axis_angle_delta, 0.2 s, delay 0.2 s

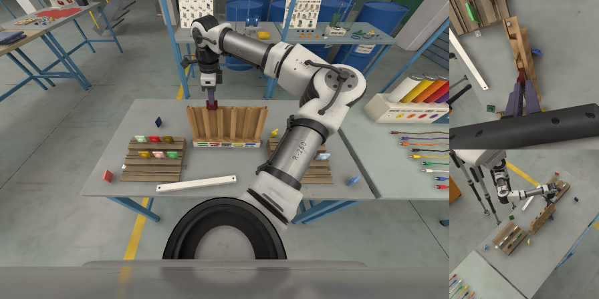R 754 53 272, 0 0 -100, 100 -2 0, 7. Base. Head 0 54. Camera 243 0 645, 58 0 -81, 0 -100 0

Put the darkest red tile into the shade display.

position: 0.0 0.0 -2.2; gripper: 3.6
base: 0.0 0.0 0.0
